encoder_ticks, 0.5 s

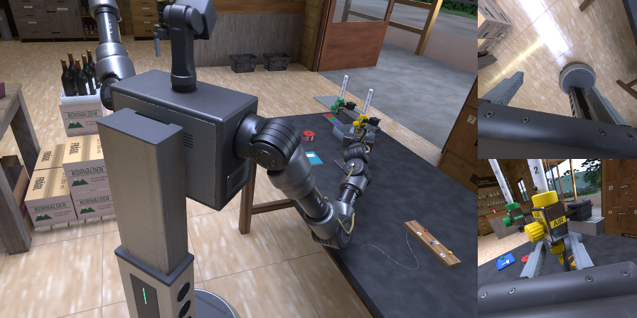R joints 18 27 4 102 -22 -22 34, 692 -377 234, 99 17 0, 17 -99 0, 41. L joints -25 144 33 95 -80 46 127, 475 419 435, 0 0 -100, 0 -100 0, 110. Torso joints 794. Base. Camera -572 -505 820, 74 39 -54, 50 -86 6
2253,2355,2091,3203,1797,1796,2439,41,1760,3682,2428,3125,1139,2573,3492,110,794,0,0,2048

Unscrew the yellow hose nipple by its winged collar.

2345,2480,2059,3014,1564,2121,2520,41,1759,3682,2428,3125,1139,2573,3491,110,794,0,0,2048
